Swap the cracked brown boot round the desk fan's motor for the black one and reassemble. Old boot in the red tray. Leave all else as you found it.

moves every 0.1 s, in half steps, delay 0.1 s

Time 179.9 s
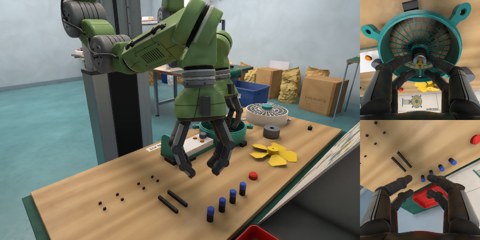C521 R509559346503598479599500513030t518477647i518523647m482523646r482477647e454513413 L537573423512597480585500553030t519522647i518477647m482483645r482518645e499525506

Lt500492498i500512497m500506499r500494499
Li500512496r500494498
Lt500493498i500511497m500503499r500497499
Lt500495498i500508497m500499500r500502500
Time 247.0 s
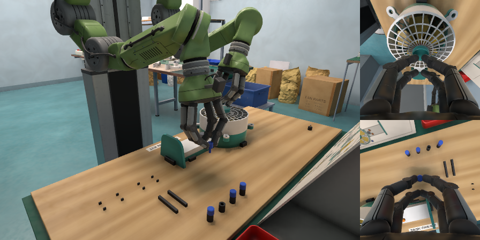C521 R513558376515596478418500443006t518489645i518511646m482505645r482495645e441515432 L533551425468591472567500426004t519510647i518490646m482490646r482510646e505515500

R477502608502446501500
R477504608502444501500
R477502608502444501500
R477502608502446501500
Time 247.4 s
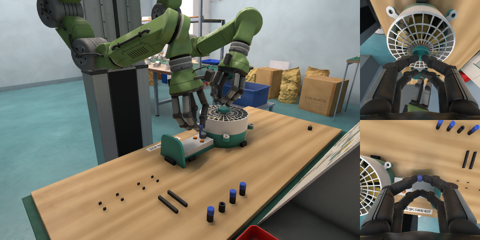C521 R508559400522596485447499415006t518489645i518511646m482505645r482495645e426515442 L533551425469591472567500426004t519510647i518490646m482490646r482510646e505515500

R478502606503446500500
R480504602503446500500
R484510585502456501500
R487518566502466501500
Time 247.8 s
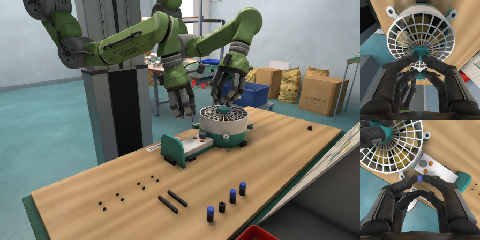C521 R504560421526597494482499402006t518489645i518511646m482505645r482495645e415515446 L533551425469591472567500426004t519510647i518490646m482490646r482510646e505515500

R491518543501478498500
R494516524501488498500
R497512513503492500500
R498508509
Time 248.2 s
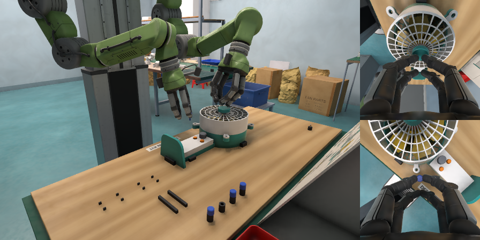C521 R502563427526596498494500400006t518489645i518511646m482505645r482495645e412515447 L533551425469591472567500426004t519510647i518490646m482490646r482510646e505515500

R498506506500498500500
hold
R499502502
hold
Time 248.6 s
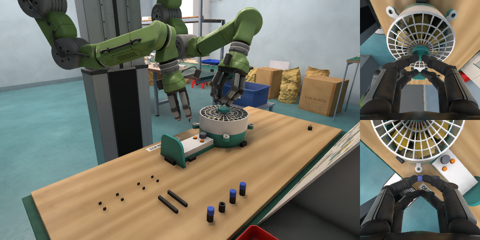C521 R502564428526597498495500400006t518489645i518511646m482505645r482495645e412515447 L533551425469591472567500426004t519510647i518490646m482490646r482510646e505515500

hold
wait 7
R503500503
R510502504
R517504502
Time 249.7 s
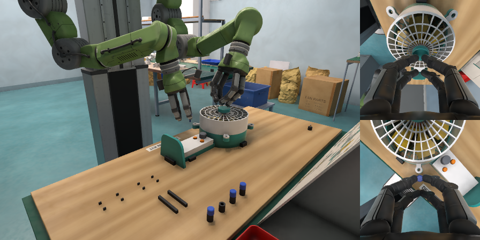C521 R503565428526597498495500400006t518489645i518511646m482505645r482495645e413515446 L533551425469591472567500426004t519510647i518490646m482490646r482510646e505515500

R520504502
R514506502
R506508502
R502510501
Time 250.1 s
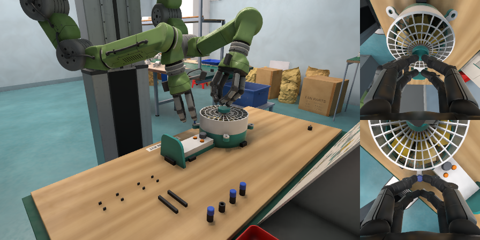C521 R507566428526597498495500400006t518489645i518511646m482505645r482495645e416516445 L533551425469591472567500426004t519510647i518490646m482490646r482510646e505515500

R499512502
R497512503
R497516503
R497516500
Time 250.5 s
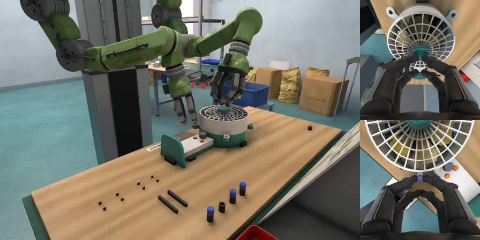C521 R507569428527596498495499400006t518489645i518512646m482505645r482495645e416517445 L533551425469591472567500426004t519510647i518490646m482490646r482510646e505515500

R497512500t501520490i500470483m500473483r500527483
Rt500507497i500489496m500490495r500510495 L499500502
R497510503t500499500i500500501m500501500r500499500 L500502500
Ri500501500r500499500 L500506500
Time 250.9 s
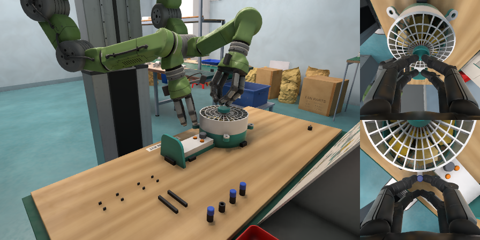C521 R507569428527596498495499400008t518488645i518513646m482506645r482494645e415517446 L533551425469591472567500426004t519510647i518490646m482490646r482510646e505515500

Rt500498500i500501500m500501500r500499500 L500508500
Rt500498500i500501499m500501500r500499500 L499506502
Rt500495500i500504500m500506500r500494500 L497508503
R499494502t500494501i500505500m500509501r500491501
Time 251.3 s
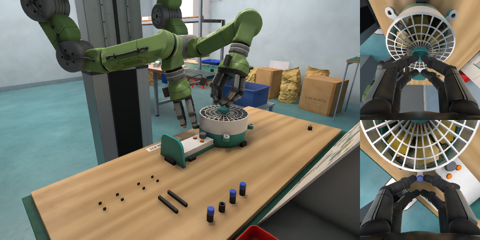C521 R507570428526596498495500400014t518485646i518515646m482508646r482491646e415517446 L533552425469591472567500426003t519509646i518490646m482490646r482510646e505515500

R500488500t500497501m500509501
R500480500i500501500r500494501 L499508502t500502501i500500501
R500474500t500502500i500497500m500497500r500503500
R500478500t500505500i500496500r500505500
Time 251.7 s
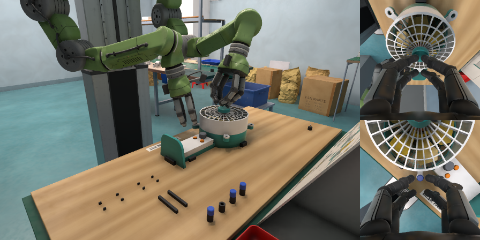C521 R507566428527596498495500400018t518483646i518517646m482515647r482485647e416516445 L533552425469591472567500426003t518509646i518490646m482490646r482510646e505515500

R500486500i500495500m500495500
R500492500t500504500i500495500m500495500r500505500 Lt500502501
Rt500505500i500495500m500495500r500505500
Ri500495500m500495500r500505500 Li500499501
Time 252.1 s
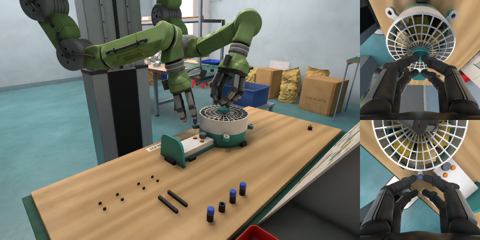C521 R507564428526596498495500400008t518488646i518512646m482510647r482490647e416516445 L533552425469591472567500426003t518509646i518491646m482490646r482510646e505515500

Rt500505500i500495500m500495500r500505500 Lt500503501
R500502500t500505500i500495500m500496500r500504500
R500504500t500505500i500495500
R498508499t500502499i500496499m500494498r500506498
